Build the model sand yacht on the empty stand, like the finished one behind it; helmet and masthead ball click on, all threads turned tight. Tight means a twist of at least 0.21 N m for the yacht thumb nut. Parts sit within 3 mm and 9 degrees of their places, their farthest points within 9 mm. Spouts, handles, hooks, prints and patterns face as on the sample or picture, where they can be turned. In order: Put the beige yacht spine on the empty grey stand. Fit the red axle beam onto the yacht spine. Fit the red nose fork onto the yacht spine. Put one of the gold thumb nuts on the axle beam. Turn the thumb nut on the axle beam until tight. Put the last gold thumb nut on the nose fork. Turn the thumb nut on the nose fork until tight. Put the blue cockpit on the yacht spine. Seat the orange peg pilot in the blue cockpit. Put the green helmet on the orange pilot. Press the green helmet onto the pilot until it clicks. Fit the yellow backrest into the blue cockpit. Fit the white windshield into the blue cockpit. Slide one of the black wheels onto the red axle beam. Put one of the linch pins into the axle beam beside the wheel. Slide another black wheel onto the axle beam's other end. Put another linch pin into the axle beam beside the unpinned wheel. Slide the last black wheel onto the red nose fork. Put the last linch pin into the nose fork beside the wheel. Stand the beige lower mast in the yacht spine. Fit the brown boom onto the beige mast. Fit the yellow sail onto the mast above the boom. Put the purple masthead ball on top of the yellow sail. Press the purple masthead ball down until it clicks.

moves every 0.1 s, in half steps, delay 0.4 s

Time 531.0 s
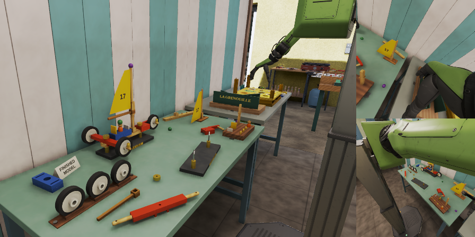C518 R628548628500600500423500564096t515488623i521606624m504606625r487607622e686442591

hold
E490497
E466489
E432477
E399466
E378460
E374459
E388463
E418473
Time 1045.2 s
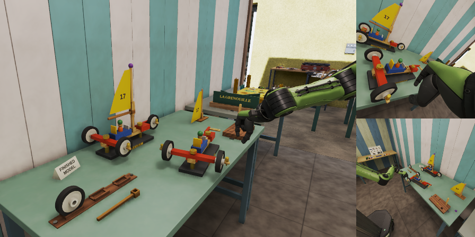C518 R557576452490597521472477593015t515526624i515568626m506543574r490540566e637525447

hold
hold
B500500498
B500500491
B500500479
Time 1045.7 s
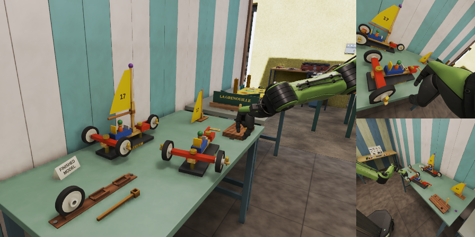C518 R557573452490597520472478593015t515526624i515568626m506543574r490540566e638521447

B500500467
R502500502 B500500457
B500500448
R502500502500502500500 B500500439
B500500432
B500500427
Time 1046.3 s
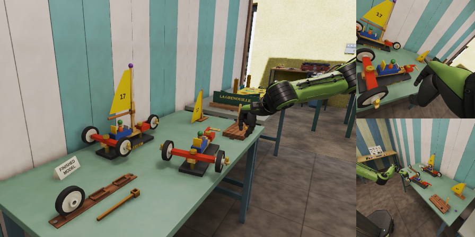C518 R562573459491597521477477595015t515526624i515568626m506543574r490540566e643521450

B500500423
B500500419
B500500418
R502500499 B500500419
B500500422
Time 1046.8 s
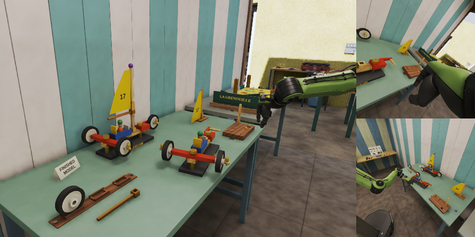C518 R585573485496597522497477597015t515526624i515568626m506543574r490540566e665521461

B500500425
B500500430
B500500436
R499498498 B500500444
B500500453
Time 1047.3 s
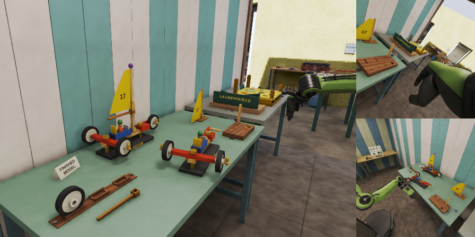C518 R628574513503597523525478594015t515526624i515568626m506543574r490540566e696521466

B500500464
R497498500 B500500474
B500500485
R497498500500498500500 B502500494
B508500500
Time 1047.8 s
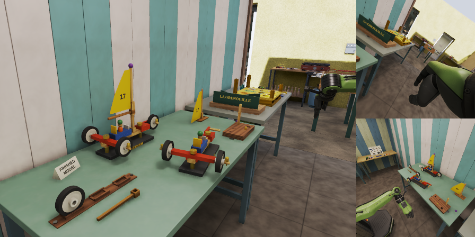C518 R669573526508597521548478585015t515526624i515568626m506543574r490540566e720521465

B519500501
B532500501
B543500501
B552500501
B558500500
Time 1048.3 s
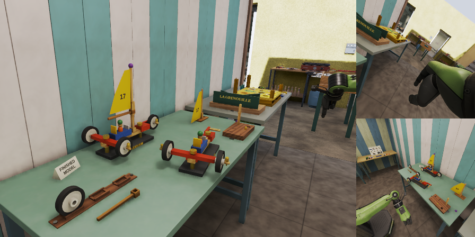C518 R677573528509597521552478583015t515526624i515568626m506543574r490540566e725521464

B564500500
B566500500
B568500501
B566500501
B563500500
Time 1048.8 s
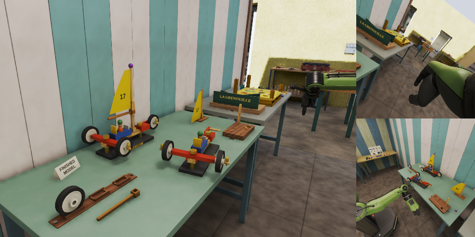C518 R654573537509597521551478583015t515526624i515568626m506543574r490540566e703521473

B557500500
B549500500
B541500500
B531500500
B519500500
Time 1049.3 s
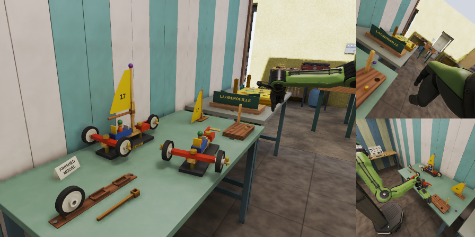C518 R622573551509597521551478583015t515526624i515568626m506543574r490540566e671521487

B507500501
B500500506
B499500516
B500500528
B500500540
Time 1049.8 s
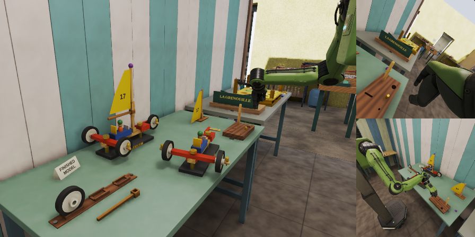C518 R603573559509597521551477583015t515526624i515568626m506543574r490540566e653521495

R493500501 B500500549
B500500557
R500498497 B500500565
B500500571
B500500576
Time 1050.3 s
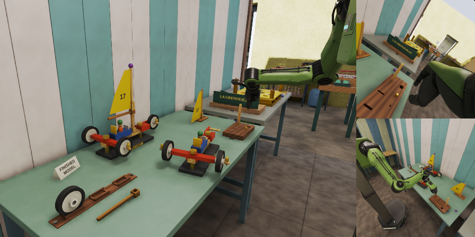C518 R591573557507597521545478586015t515526624i515568626m506543574r490540566e645521496

R497500499 B500500579
B500500581
B500500582
B500500580
B500500577
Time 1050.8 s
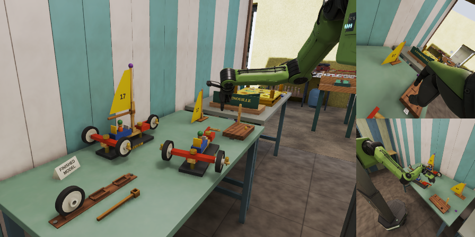C518 R552573543502597522523478595015t515526624i515568626m506543574r490540566e618521497

B500500573
B500500566
B500500559
B500500550
B500500541
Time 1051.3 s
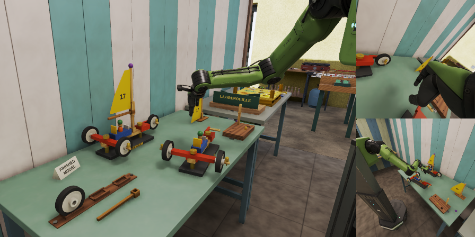C518 R510573514495597522494478597015t515526624i515568626m506543574r490540566e587521490

R502500502 B500500530
B500500520
hold
R502500502
hold
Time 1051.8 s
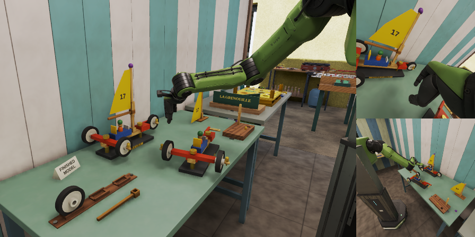C518 R487573487491597521475478594015t515526624i515568626m506543574r490540566e568521480

R500500500
hold
hold
R504500502502494500500t500495500i500504500
R510500503504488502500
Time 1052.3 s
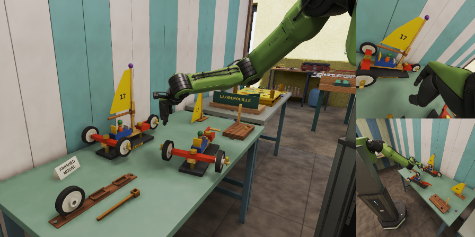C518 R484573483490597521471477593015t515526624i515568626m506543574r490540566e565521478

R516500502504482502500
R521502494504476502500
R527506487502470500500
R534512477500466498500
R541516470499466494500
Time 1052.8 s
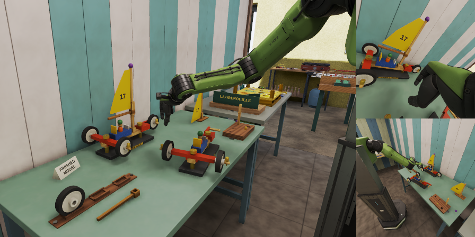C518 R485573483488597521466476591021t515522624i515572626m506543574r490540566e566520480

R544518464497468492500
R550522459493468491500
R553526457491468489500
R559530454489470487500
R561532454489472487500
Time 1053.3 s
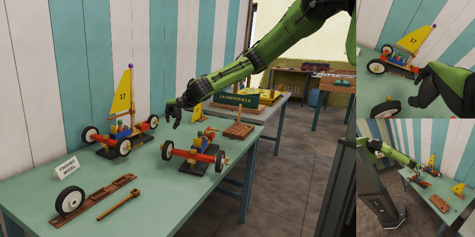C518 R494576478484597518442476578022t515521624i515572626m506543574r490540566e574511489

R559536458489476487500
R550538465491480487500
R533534475493488491500
R518528484495494493500
R507516491
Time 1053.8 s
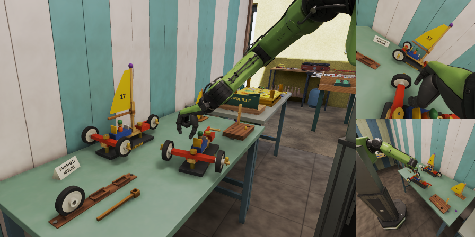C518 R509583467491599507421489560022t515521624i515572626m506543574r490540566e581505494

R502506496
hold
hold
R500512502t500501500i500498500
R500524502498502498500i500499500
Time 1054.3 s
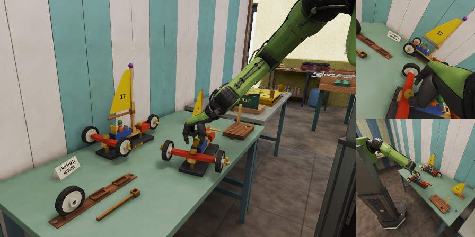C518 R515589462497600501416497554022t515521624i515572626m506543574r490540566e587509493

R500534498498502496500
R500534496498502496500
R500522496498504498500
R500506498500506500500
R500500500500506500500
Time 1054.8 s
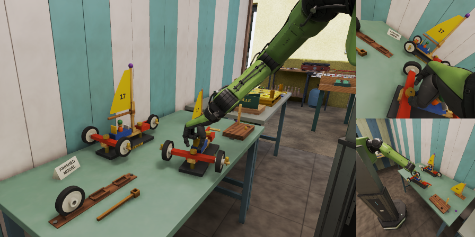C518 R515593462498600501416498554020t515522624i515571626m506543574r490540566e589512491

hold
hold
hold
hold
Rt500502500i500497499
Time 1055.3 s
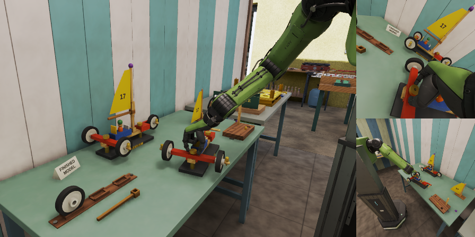C518 R515597461500600500418500558020t515522624i515571626m506543574r490540566e591518487

Rt501510499i501490498m500500498r500500498
R500498502t501518496i502482495m500500497r500500497
Rt502522493i503478493m500500497r500500497
Rt501516495i502485495m500500497r500500497
Rt501515496i502486496m500500497r500500497
Rt501516495i502485495m500500497r500500497
Rt501519494i502482494m500500497r500500497
Rt501520494m500500497r500501497
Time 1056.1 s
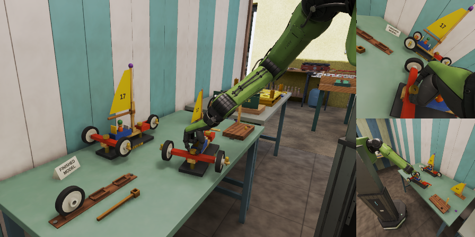C518 R515597461500600500418500558011t516528624i516564624m506543571r490540564e591517487

Rt501521494i502481494m500500497
Rt501521493m500500497r500501498
Rt501522493i503481493m500501498r500501498
hold
R502500500500502500500
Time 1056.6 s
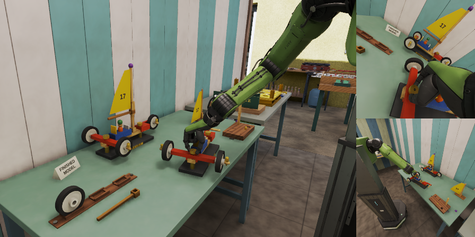C518 R515597461500600500418500558010t516528624i516563624m506543567r490541559e591517487

R502500500500508500500i504480493m500501499r500501499
R502500500500514500500
R502500498500514500500
R500500498500514500500
R500500498500514500500
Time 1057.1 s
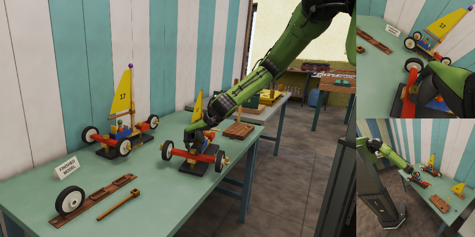C518 R515596461500600500419500559011t516528624i515563625m506544564r490542556e591517487

R500500500500512500500
R500500500500510500500
R500500500500508500500
R500500500500508500500t505522493
R500500500500508500500
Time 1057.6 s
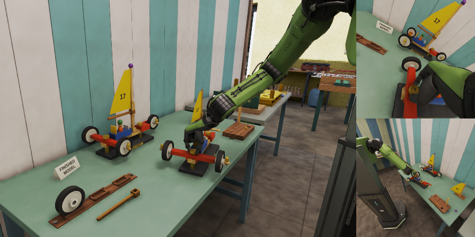C518 R515596461500600500427500569011t514529624i518564625m506545563r490543555e590521485

R500500500500508500500
R500500500500506500500
R500500498500506498500
R500500498500508498500t507523492
R500500500500508500500
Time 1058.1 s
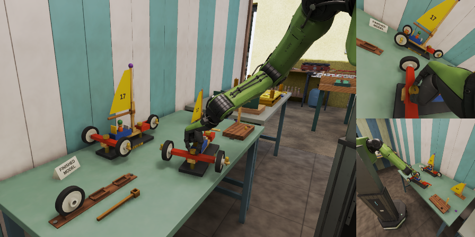C518 R515596461500600499433500574011t513528624i518563625m506545563r490543555e590523483

R502500500500508500500
R502500500500508500500
R500500500500508500500t509522492
R500500500500508500500
R500500498500508500500
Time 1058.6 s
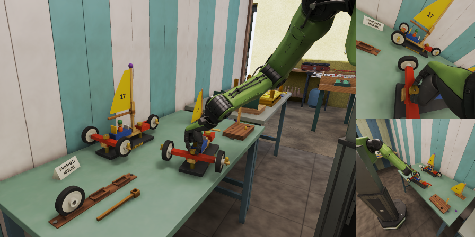C518 R515596461500600500437500578011t513529624i518563625m506545563r490543555e590524482

R500500498500508500500t510523492i500481492
R500500500500508500500
R502500500500508500500
R502500498500508500500t512523492i502482493
hold
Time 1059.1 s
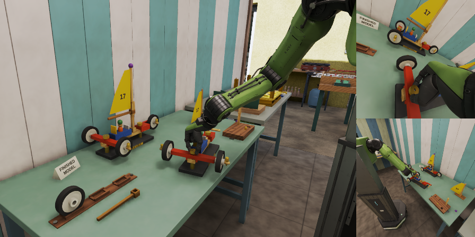C518 R515596461500600500443501582010t512529624i518563625m506545563r490543555e589526480

hold
R502500500500504500500
R502500500500506500500
R500500498500508500500
R500500498500508500500
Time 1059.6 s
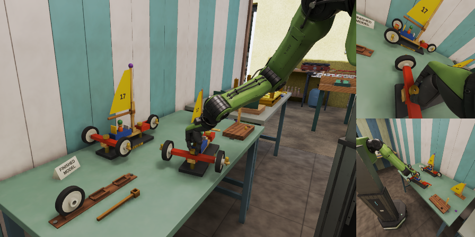C518 R515597461500600499446501584011t512528624i515563624m506545563r490543555e589527479

R500500498500508500500
R500500498500508500500
R500500498500510500500t513523492
R500500500500510500500
R500500500500508500500
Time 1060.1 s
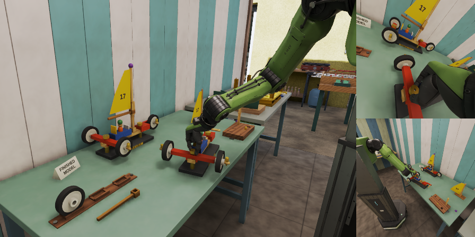C518 R515597461500600499450501587011t513528624i515563624m506545563r490543555e588527478

R500500498500508500500
R500500498500508500500
R500500500500508500500
R502500500500508500500
R502500498500508500500
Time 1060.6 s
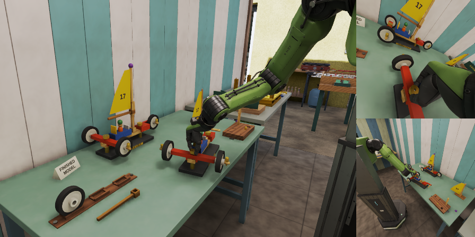C518 R515597461500600499456501590011t513528624i515563624m506545563r490543555e588529477

hold
R500500500500504498500
hold
hold
Rt510517495i502486496
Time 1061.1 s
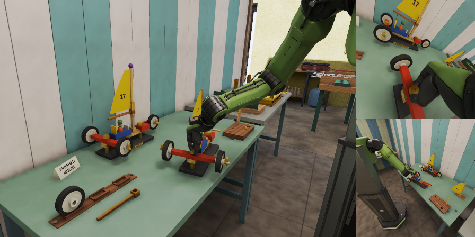C518 R515597461500600499460501592011t514528624i515564624m506545563r490543555e587529476

Rt504506499i501495499
Rt500499500i500501500
Rt500498500i499502500
R500500498500502500500t500497500i499503500
Rt501496500i500504500
Rt501495500i500506500m500499505r500498504
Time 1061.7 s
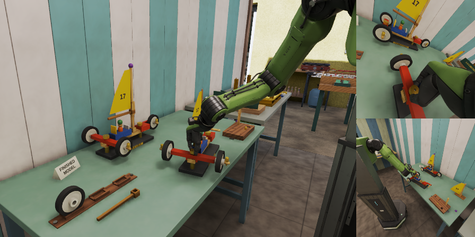C518 R515597461500600500461500592011t513528624i515564625m506545563r490543555e587530475

Rt501497500i500504500m500499506r500499505
Rt501498500m500500506r500500506
Rm500500506r500499506
Rm500499505r500500502
Rm500500502r500500503
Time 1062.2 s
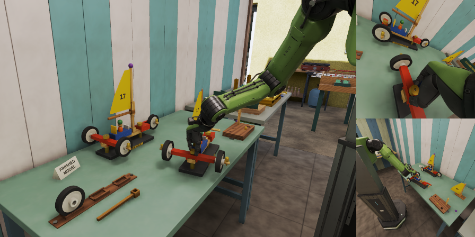C518 R515597461500600500462501592019t513523624i515570625m506545564r490543556e587530475

Rm500500502r500500503
R500496500t501500501r500498505
R500482500502500502500r500499504
R498466498504500502500r500499503
R483454492506498503500r500500499
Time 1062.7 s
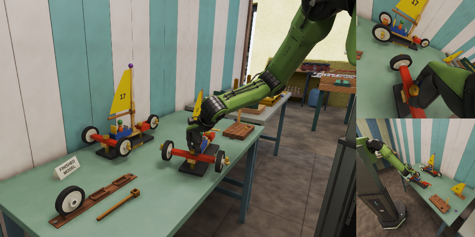C518 R515597461500600500462500592022t514521624i515572625m506543573r490541563e587530475

R463452484504496504500
R436466473497494506500
R413482467493490507500
R403492462491488507500r500500499
R404494460489488505500
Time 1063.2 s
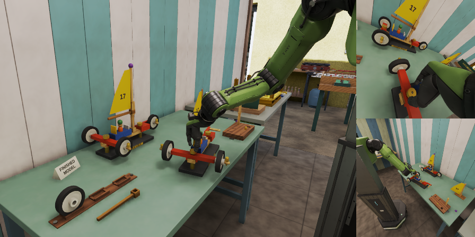C518 R513590461499600502461497592022t515521625i515572625m506544574r490540568e585529477

R406492458489488507500
R406490454489488507500
R408488452489486507500
R411484451489484507500
R413480449489484509500
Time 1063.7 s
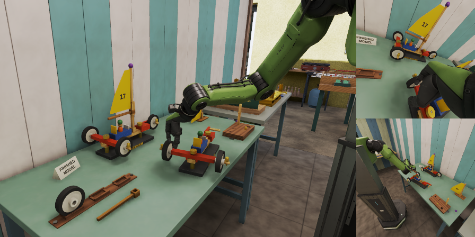C518 R492585452494600496454500589022t515521625i515572625m506544574r490540566e572533467

R413476447491484509500
R417474443491484509500
R419470444491484509500
R424466440491484509500
R426462438493482509500
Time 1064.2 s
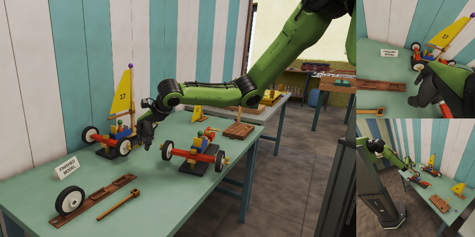C518 R467582439489598486443505582022t515521625i515572625m506544574r490540566e557535452

R428460438493482509500
R430456437495482512500
R436452435495482512500
R440450436495482512500
R448452442497484510500
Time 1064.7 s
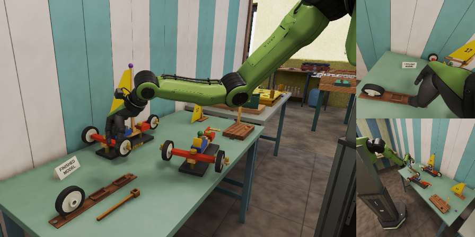C518 R446573423485596476430507571022t515521625i515572625m506544574r490540566e542531438

R457458449497486510500
R470468461497490508500
R481478472499492506500
R489488487
hold
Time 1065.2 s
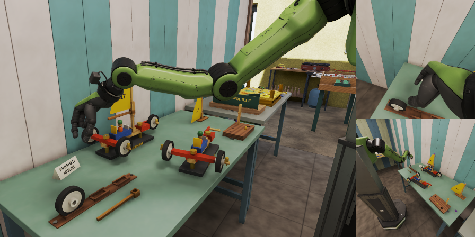C518 R429561406481593469419503559022t515521625i515572625m506544574r490540566e531523425

hold
hold
Rt500499500i500502501m500500501
Rt500492501i501510502m499501512
Rt500481501i504521502m498513534
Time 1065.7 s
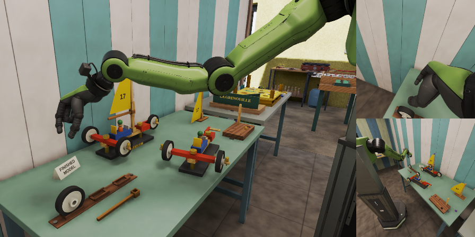C518 R424556400479592467416500554022t515521625i515572625m506544574r490540566e527519421

Rt500472499i506524500m497541547
Rt500475497i505520498m499554537
Ri505513497m502548516
Rm503528502
Ri502503499
Rt500499500
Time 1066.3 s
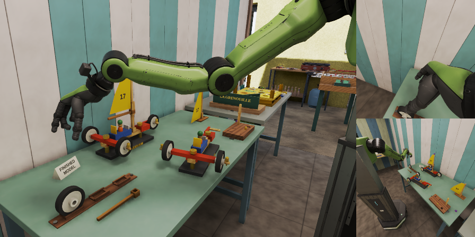C518 R424556400479592467416500554068t515498625i520596627m504568618r490540566e527519421

Rm500501500
hold
hold
R500502498
R500512498e500512500
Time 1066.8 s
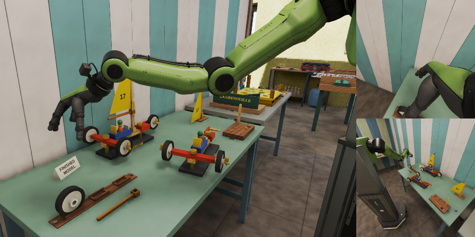C518 R424556400479592467416500554096t515488623i523604625m507606625r490540566e527519421

R500526498e500528500
R500542500e500540500
R500550500e500544500
R500554500e500544500
R500546498e500542498
R500540498e500542500
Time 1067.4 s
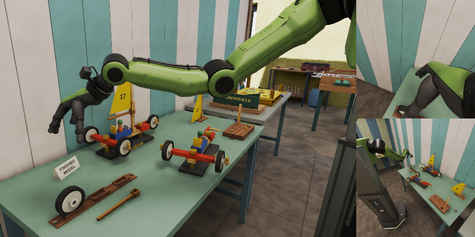C518 R424559400479592467416500554096t515488623i523605625m506607625r490540566e527522421

R500542498e500542500
R500542500e500542500
R500542500e500542500
R500542500e500542500
R500542500e500542500
